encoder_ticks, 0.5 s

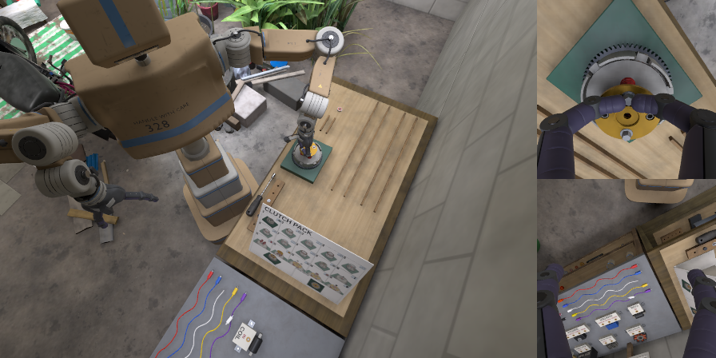R joints 143 27 -112 105 -83 46 72, 340 -228 1274, 0 0 -100, 0 100 0, 126, tips 0 -74 146, 0 74 147. L joints 87 68 -108 118 -72 -11 128, 285 403 957, 0 0 -100, -98 18 0, 5, tips 0 13 130, 0 -8 131. Torso joints 630. Base. Camera 715 34 1961, -35 16 -92, 49 87 -4
3679,2355,777,3248,1098,2569,2866,126,0,-74,146,0,74,147,3040,2822,820,3392,1228,1924,3506,5,0,13,130,0,-8,131,630,0,0,2048

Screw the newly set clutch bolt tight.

3683,2351,775,3238,1094,2575,2857,126,0,-74,146,0,74,147,3084,2818,769,3400,1245,1933,2783,0,0,6,127,0,0,125,627,0,0,2048
